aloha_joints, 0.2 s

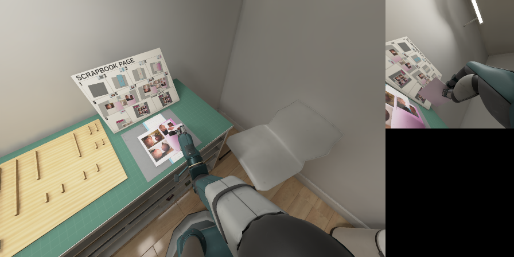R joints -98 26 135 -84 0, -31 562 104, -13 90 -41, -5 40 91, 0, tips 15 40 124, 21 50 125, 4 51 125. Torso joints 485. Base. Head 77 55. Camera -42 244 576, 13 56 -82, 98 -22 0
[-1.707, 0.448, 2.354, -1.458, 0.001, 0.00, 0.015, 0.040, 0.124, 0.021, 0.050, 0.125, 0.004, 0.051, 0.125, 0.485, 0.000, 0.000, 0.000, 1.348, 0.959]

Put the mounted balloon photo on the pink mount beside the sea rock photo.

[-1.711, 0.449, 2.353, -1.458, -0.002, 0.00, 0.019, 0.059, 0.116, 0.020, 0.036, 0.119, 0.005, 0.045, 0.122, 0.485, 0.017, 0.000, -0.030, 1.348, 0.959]
